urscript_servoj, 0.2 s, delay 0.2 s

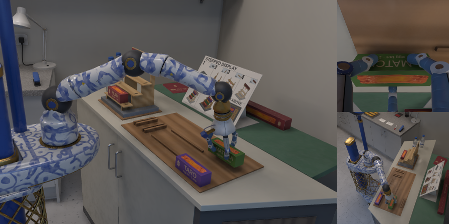R joints 37 55 -14 54 22 64 -113, 560 -418 71, 21 0 -98, 48 87 10, 63, tips 0 -39 147, 34 19 147, -35 20 148. Torso joints 581. Base. Camera -245 -1164 675, 53 75 -39, 83 -56 6
servoj([0.6418, 0.9537, -0.2440, 0.9512, 0.3862, 1.1212, -1.9682])
rq_move(142)
set_thumb([0.000, -0.039, 0.147])
set_index([0.034, 0.019, 0.147])
set_middle([-0.035, 0.020, 0.148])
set_torso([0.581])
set_base([0.000, 0.000, 0.0000])

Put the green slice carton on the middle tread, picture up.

servoj([0.5349, 0.7221, -0.2469, 1.2229, 0.3540, 1.0742, -1.9123])
rq_move(169)
set_thumb([0.000, -0.035, 0.147])
set_index([0.028, 0.019, 0.146])
set_middle([-0.023, 0.012, 0.145])
